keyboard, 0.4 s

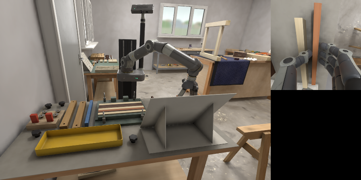R 398 472 955, -7 100 -1, 98 7 17, 22, tips 0 -24 176, 30 22 178, 0 21 178, -30 22 178. Base. Camera 1353, 1 37 93, 100 -3 0

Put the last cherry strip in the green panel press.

> x9 thumb 0 4 -1 index 0 -5 0 middle 0 -5 0 ring 0 -4 0
